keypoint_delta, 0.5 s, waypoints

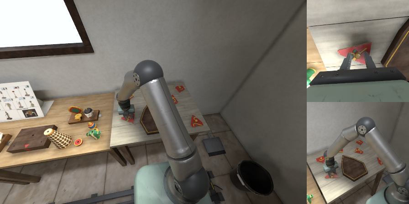R -191 705 469, 0 100 0, 99 0 17, 38. Camera 733, 0 75 66, 100 0 0

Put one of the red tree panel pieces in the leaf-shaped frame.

R500488500537500506463500494
